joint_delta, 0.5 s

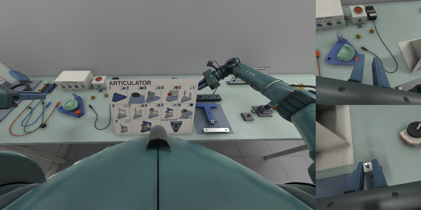R joints 67 39 -72 53 -60 77 -89, 573 -224 103, -2 71 -71, 100 2 0, 17. L joints -40 62 56 113 -86 69 -26, 392 474 232, 64 -29 -71, -42 -91 0, 17. Torso joints 460. Base. Head 0 52. Camera 104 0 541, 62 0 -79, 0 -100 0

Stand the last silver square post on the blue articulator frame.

R566504501602475459679491
